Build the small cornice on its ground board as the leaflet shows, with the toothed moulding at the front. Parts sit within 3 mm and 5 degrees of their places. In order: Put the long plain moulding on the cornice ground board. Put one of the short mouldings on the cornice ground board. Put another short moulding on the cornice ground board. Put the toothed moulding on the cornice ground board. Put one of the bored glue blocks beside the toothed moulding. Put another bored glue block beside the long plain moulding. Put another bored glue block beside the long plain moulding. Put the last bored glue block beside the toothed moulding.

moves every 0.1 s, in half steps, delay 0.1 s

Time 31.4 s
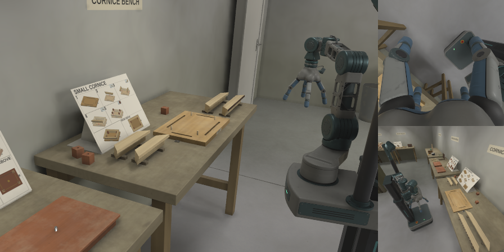C521 R646608655500600500479500402160t500407658i593500658m500593658r407500658e661552588

hold
R500494500
R500480500e498482499
R500464500e500464500
R500450500e498454499
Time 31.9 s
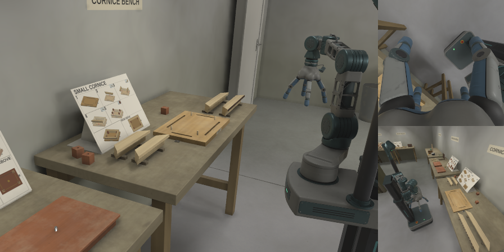C521 R646605655500600500479500402160t500407658i593500658m500593658r407500658e661551588

R500448500e498454499
R498454499e502454501
R500468500e505464503
Re503482502
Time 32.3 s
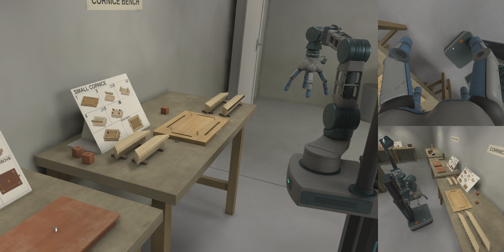C521 R646595655500600500479500402160t500407658i593500658m500593658r407500658e661540588

R500498500
hold
hold
hold
B500500497
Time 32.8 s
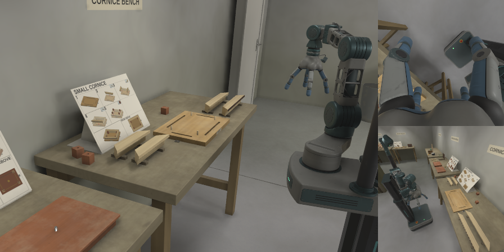C521 R646595655500600500478500402160t500407658i593500658m500593658r407500658e661538588

B500500488
B501500475
B501500461
B501500451
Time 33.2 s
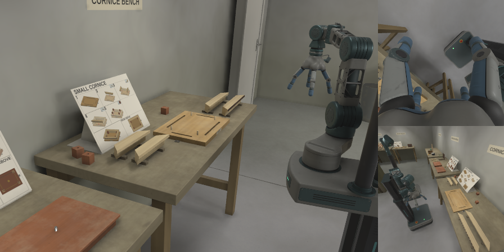C521 R651595655500600500474500403160t500407658i593500658m500593658r407500658e662538588

R503500499 B501500442
B502500436
B502500430
R500500500 B502500426
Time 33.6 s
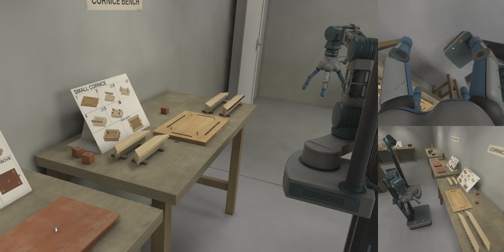C521 R669595653500600500457500410160t500407658i593500658m500593658r407500658e668538585

B502500423
B502500423
B502500425
B501500430
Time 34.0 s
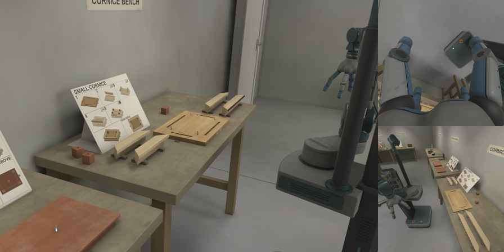C521 R692595646500600500437500422160t500407658i593500658m500593658r407500658e675538580

B501500436
B501500445
B502500454
B501500465
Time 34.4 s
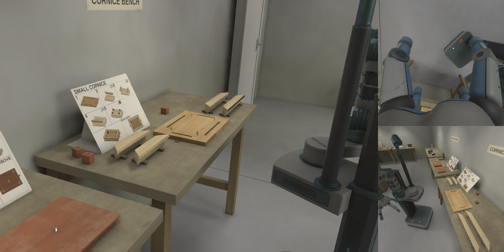C521 R709595637500600500424500435160t500407658i593500658m500593658r407500658e680538575

B501500476
B500500489
R496500502 B505500497
B515500497
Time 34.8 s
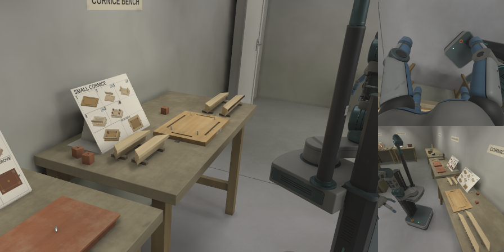C521 R714595633500600500420500440160t500407658i593500658m500593658r407500658e682538572

B529500492
B541499486
B551499482
B557499481
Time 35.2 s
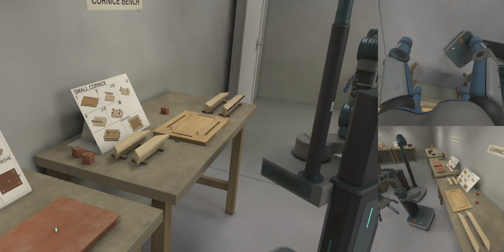C521 R708595642500600500418500442160t500407658i593500658m500593658r407500658e675538581

B561499482
B561499481
B558499482
B551499484
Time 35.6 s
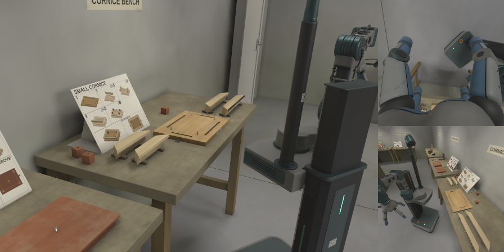C521 R697595661500600500415500447160t500407658i593500658m500593658r407500658e662538600

B542499487
B531499491
B517500496
B506500502
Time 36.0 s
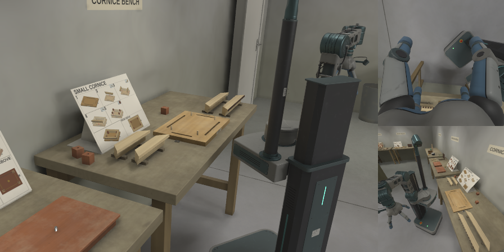C521 R691595672500600500413500450160t500407658i593500658m500593658r407500658e653538615

B503500511
R501500498 B505500524
R497500505 B509500537
B513500549
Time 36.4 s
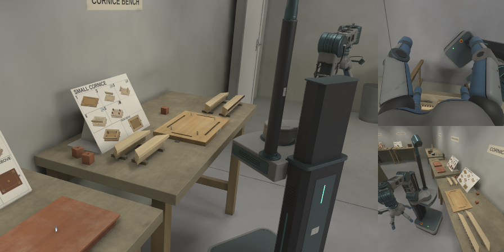C521 R687595677500600500416500446160t500407658i593500658m500593658r407500658e651538618

B515501558
B517501566
B519501571
B520501575
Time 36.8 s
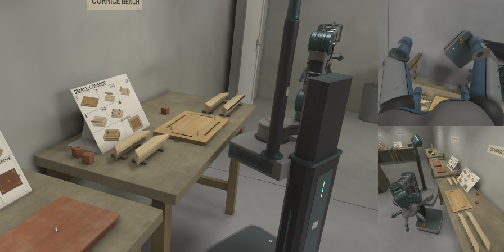C521 R668595694500600500427500432160t500407658i593500658m500593658r407500658e644538629

R497498501 B520501577
B520501576
B519501572
R500500500 B517501567
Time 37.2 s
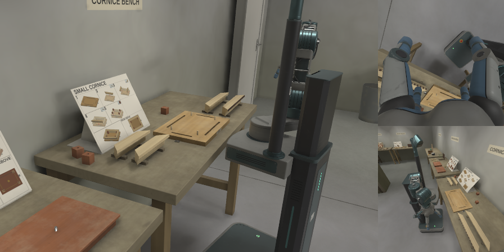C521 R639595711500600500444500417160t500407658i593500658m500593658r407500658e631538642

B515501559
B513501549
B510501537
R503500499 B507500524
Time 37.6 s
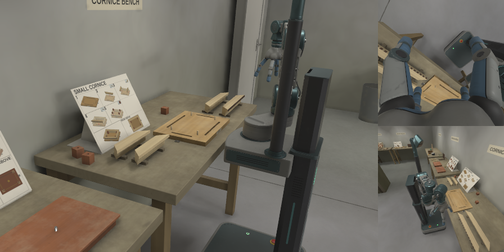C521 R616595719500600500459500409160t500407658i593500658m500593658r407500658e619538650

B503500511
hold
hold
hold
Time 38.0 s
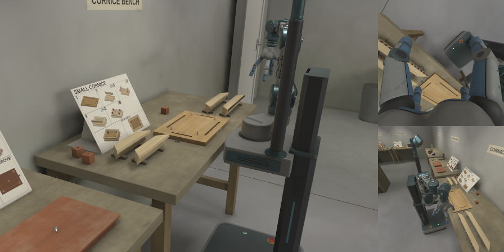C521 R612594720500600500462500408160t500407658i593500658m500593658r407500658e615538651

R500500500
hold
hold
hold
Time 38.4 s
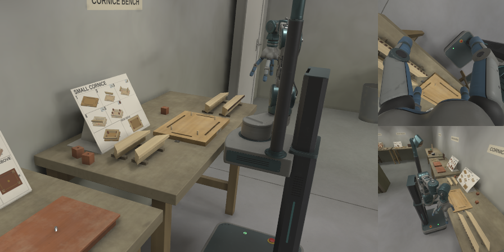C521 R613595720500600500461500408160t500407658i593500658m500593658r407500658e615538651

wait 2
Re507500492
hold
R496502502500502500500t500508500i492500500m500492500r508500500e510500492
R484508516500506500500t500512500i488500500m500488500r512500500e511502502
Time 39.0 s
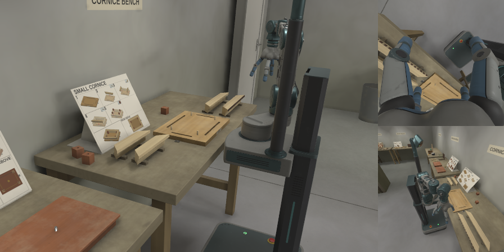C521 R613595720500600500461500408160t500407658i593500658m500593658r407500658e616538650

R469516528500510500500t500511500i489500500m500489500r511500500
R447528550500518500500t500511499i490500499m500490499r510500499
R429542569500526500500t500511500i489500500m500489500r511500500
R419548578501528498500t500511500i489500500m500489500r511500500
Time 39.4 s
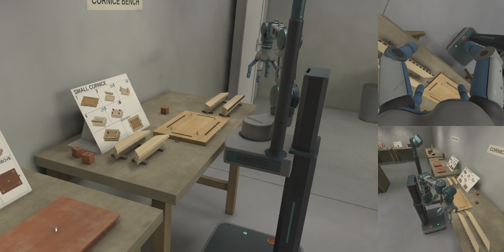C521 R604600728500600499452499412138t500422658i579500658m500579658r421500658e616539655

R419548578503528499500t500512500i488500500m500489500r511500500
R416550578502530501500t500511500i489500500m500489500r511500500
R418552579502530501500t500511500i489500500m500489500r511500500
R418552579502530501500t500505500i496500500m500491500r509500500
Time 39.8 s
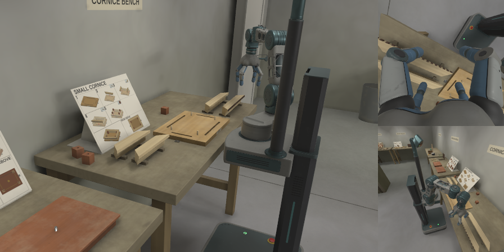C521 R587610744500600499434499424111t500436658i566500658m500566658r434500658e606542673

R416550578503530499500t500503500i496500500m500496500r504500500
R415550580503530499500i499500500
R417550581502530501500t500507499i490500499m500492499r508500499e439550583
R418550579502530501500t500501500i497500500m500498500r502500500e438558582
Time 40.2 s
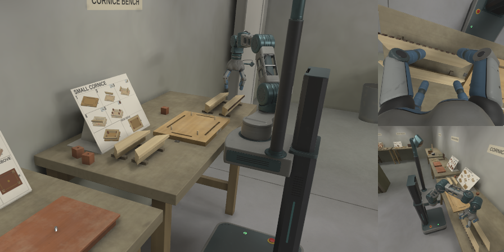C521 R569621761500600499420500440101t500441658i562500658m500561658r439500658e593549691

R421550579502528501500t500506499i491500499m500491499r509500499
R421554574502528501500t500497500i502500500m500502500r498500500
R435558564503524499500i502500500
R460554539503514499500
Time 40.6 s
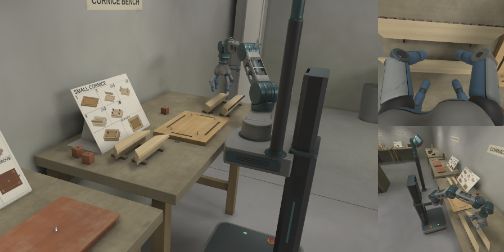C521 R553632777500600499409500458092t500444657i556500657m500555657r445500657e579562708

R485542517
R500522504
R502508501
hold
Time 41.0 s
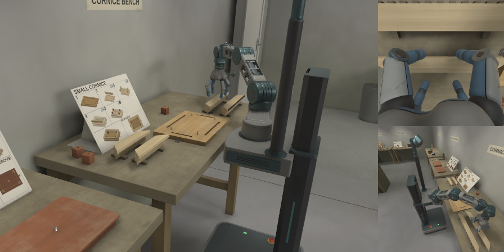C521 R550640780500600500408500462098t500442657i558500657m500558657r442500657e574568713

hold
R500500500
R499512502
R499524502t500505500i495500500m500495500r505500500
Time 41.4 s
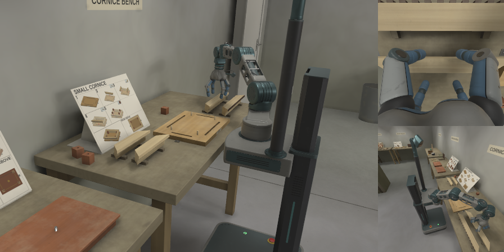C521 R549640780500600500408500462098t500442657i558500657m500558657r442500657e574568713

R499528502
R499526502502502501500t500505500i495500500m500495500r505500500
R500524500t500503500i496500500m500496500r504500500
R500520500t500510499i485500498m500485498r515500498
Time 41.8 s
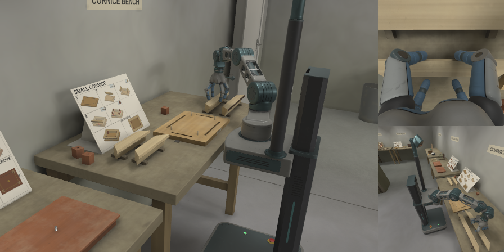C521 R549646781500600500407500462088t500446657i554500657m500554657r446500657e574570713

R500512500t500510500i490500500m500490500r510500500
R500506500t500512500i488500500m500488500r512500500
R500502500t500503500i493500499m500494499r506500499
Rt500512496i477500493m500478493r522500493
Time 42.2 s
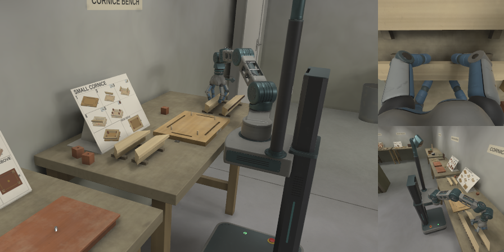C521 R549648781500600501407500462068t500456657i544500657m500544657r456500657e574570714

Rt500522491i463500483m500463483r537500483
Rt500525490i460500481m500460481r540500481
Rm500462482
Rr538500482
hold
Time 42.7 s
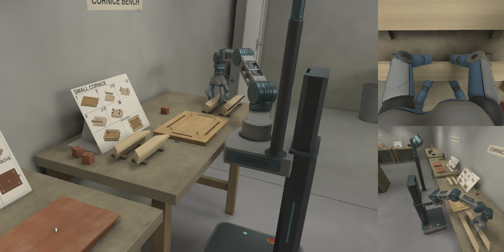C521 R549648781500600500407500462063t500459656i541500656m500541656r459500656e574570714

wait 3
R497498501
hold
R498498499
hold
hold
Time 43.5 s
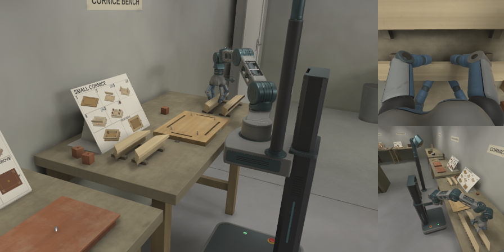C521 R549648781500600500407500462063t500459656i541500656m500541656r459500656e574570714

R500476500
R498448499
R495416492e502482489
R490400485500506500500
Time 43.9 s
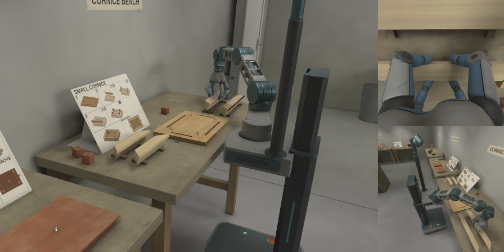C521 R549641781500600501407500462063t500459656i541500656m500541656r459500656e574569713

R484424472499526502500
R472460458499546502500
R464488446498556499500
R462494443500560500500
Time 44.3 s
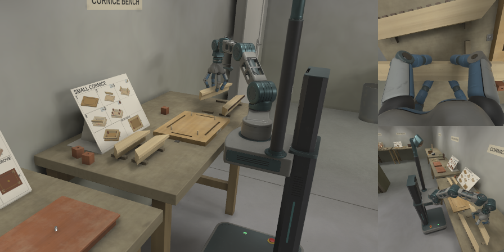C521 R544629774499600500401499485063t500459656i541500656m500541656r459500656e574562708

R458498441500558500500
R460498442499558502500
R458498441497558501500
R458498441497558501500
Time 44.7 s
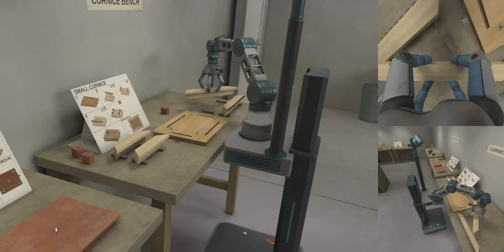C521 R536629761500600501404499528063t500459656i541500656m500541656r459500656e572555700

R458498441500558500500
R460498442500560500500
R460498442499558502500
R460498442499558502500
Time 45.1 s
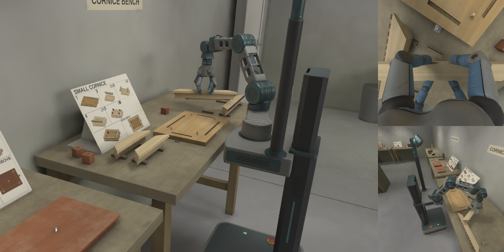C521 R527629749500600501425499566063t500459656i541500656m500541656r459500656e569550692

R458498441499558502500e492490474
R458498441498558499500
R460498442498558499500
R460498442499558502500t500522492i461501482r538501482
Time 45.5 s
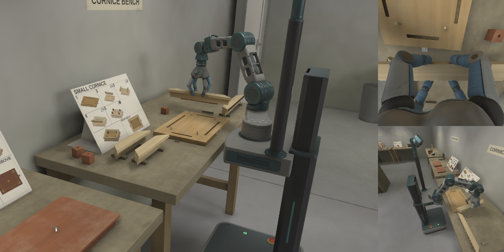C521 R519629737500600500459500591063t500459656i541500656m500541656r459500656e567547686

R459498439499558502500
R461498440499560502500
R459498443500560500500
R460498442498558499500
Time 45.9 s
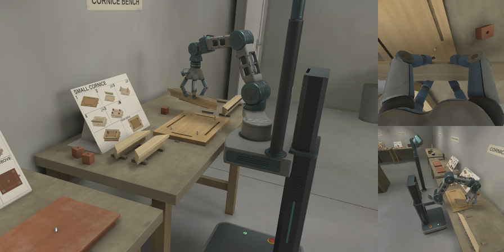C521 R510629724500600500502500600063t500459656i541500656m500541656r459500656e564545680

R458498441497558501500i461501482r538501482
R458498441499558502500i461501482m499462482r538501482
R460498442500558500500i461501482m499462482r538501482
R460498442500558500500i461501482m499462482r538501482e484500484
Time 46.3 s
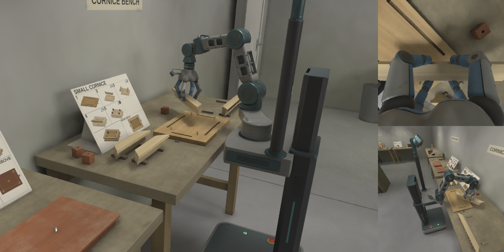C521 R501629711500600500543500590063t500459656i541500656m500541656r459500656e560543675

R460498442499558502500i461501482m499462482r538501482
R462498443499558502500i461501482m499462482r538501482
R459500443499558502500i461501482m499462482r538501482
R463504445498556499500i461501482m499462482r538501482
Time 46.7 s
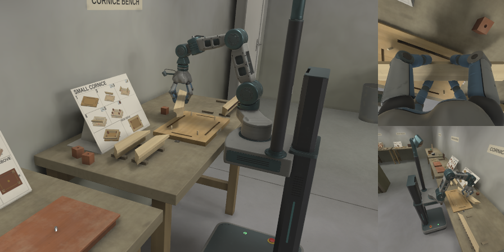C521 R493629699499600500577500564063t500459656i541500656m500541656r459500656e557543672

R472512458498544499500i461501482m499462482r538501482
R480520472500530500500i461502482m499462482r538502482
R489530484499516502500i461502482m499462482r538502482
R496534491i461502482m499462482r538502482
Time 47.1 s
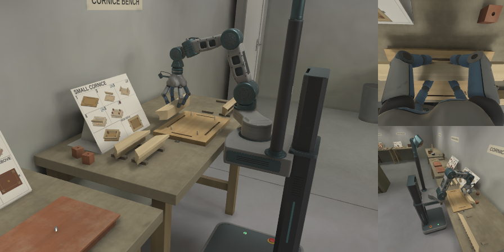C521 R487633691500600500592500539063t500459656i541500656m500541656r459500656e552543669

R499522497i461502482m499462482r538502482
Ri461502482m499462482r538502482
Ri461502482m499462482r538502482
Ri461502482m499462482r538502482
Ri461502482m499462482r538502482
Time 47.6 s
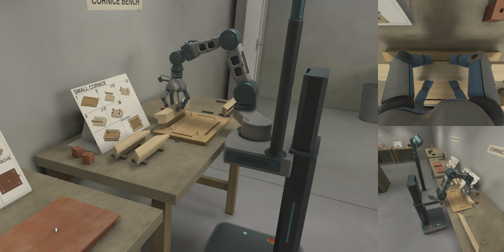C521 R487637690499600500592501538063t500459656i541500656m500541656r459500656e550543669

Ri461502482m499462482r538502482
Ri461502482m499462482r538502482
Ri461502482m499462482r538502482
R500500500i461502482m499462482r538502482
R501510498501500498500i461502482m499462482r538502482
R504522498i461502482m499462482r538502482
R502526497501500498500i461502482m499462482r538502482
R503524499i461502482m499462482r538502482
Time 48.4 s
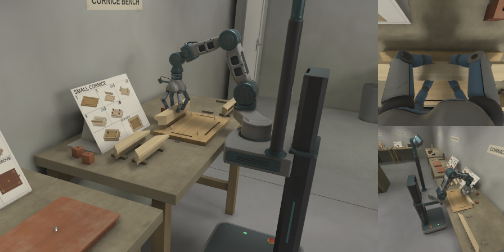C521 R487640690500600500592500538063t500459656i541500656m500541656r459500656e549544669

R503520499i461502482m499462482r538502482
R502518501i461502482m499462482r538502482
R500514500i461502482m499462482r538502482
R499516497i461502482m499462482r538502483
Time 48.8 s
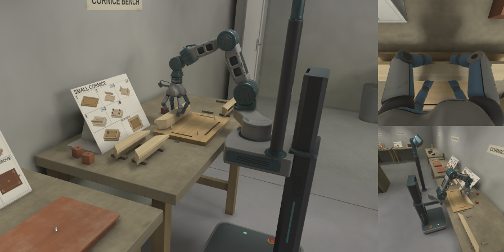C521 R487645690500600500592500538063t500459656i541500656m500541656r459500656e547545670

Ri461502482m499462482r538502483
Ri461502482m499462482r538502483
Ri461502482m499462482r538502483
Rt500522493i461502482m499462482r538502483
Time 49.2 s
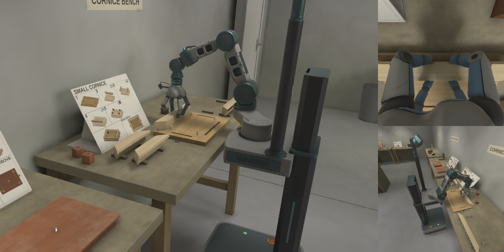C521 R487646690500600500592500538063t500459656i541500656m500541656r459500656e546545670

R501506498t500517495i470502488m499470488r529502488
R501504498t500506498i489501497m500489497r510501497
Rt500499500i501500500m500501500r499500500
Rt500497500i503500500m500503500r497500500
Rt500496500i505500500m500505500r495500500
Rt500485501i515500501m500516501r484500501
R500500500t500482501i517500500m500518501r482500501
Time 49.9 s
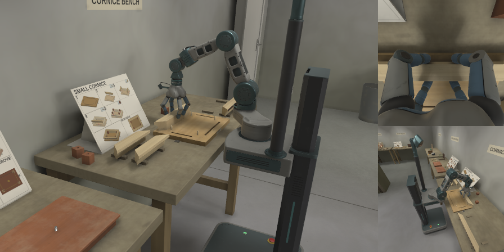C521 R487647690500600500592500538072t500454656i546500657m500545656r455500656e546545670

Rt500487501i512500501m500512501r488500501
Rt500497500i504500500m500504500r496500500
R500492500t500502500
R500472500
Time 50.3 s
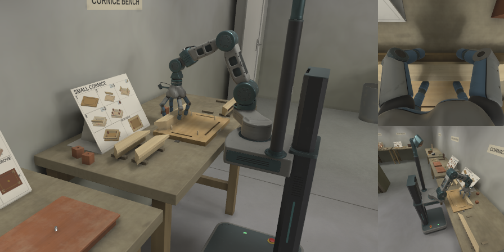C521 R487647690500600500592500538100t500440657i560500657m500559657r441500657e546545670

R498450492500494500500
R495438474500480500500
R493444454500462500500
R487466439500444500500
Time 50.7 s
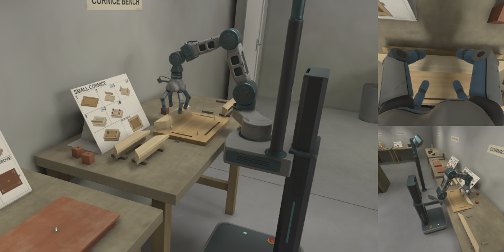C521 R487636686500600500588500547099t500441657i559500657m500559657r441500657e550543668

R486486429499430497500
R485498424499426497500
R485500419500426500500
R485500419500426500500e493506484
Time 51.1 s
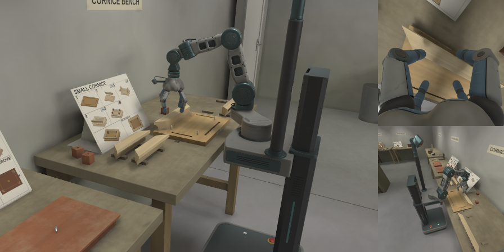C521 R484633671501600500554499584099t500441657i559500657m500559657r442500657e550542663

R485500419498426499500e489504484
R484500421498426499500
R481500419497426501500
R483500418499426502500
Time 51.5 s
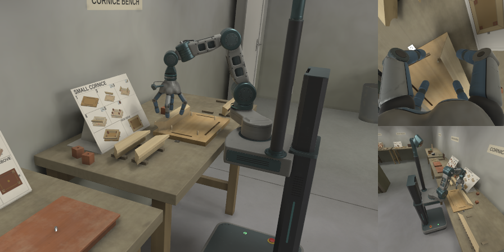C521 R480633654501600500502500600098t500441657i559500657m500559657r442500657e548542659

R487498420500426500500
R485500419500426500500
R482500420498426499500
R484500421498426499500
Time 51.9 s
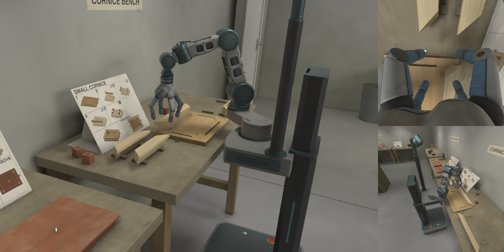C521 R477633637500600500450500586098t500441657i559500657m500559657r442500657e543542653

R487500420500426500500
R485500419499426502500
R485500419500426500500
R484500421500426500500
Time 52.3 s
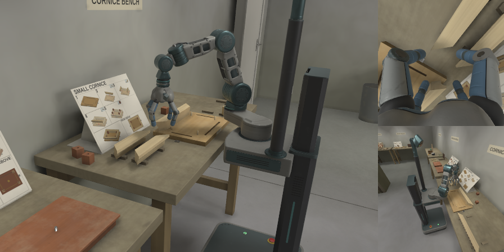C521 R474633620500600500412500547098t500441657i559500657m500559657r442500657e538543646

R485500419500426500500
R485500419500426500500
R485502424499428502500e473520463
R485508431497430501500e472518465
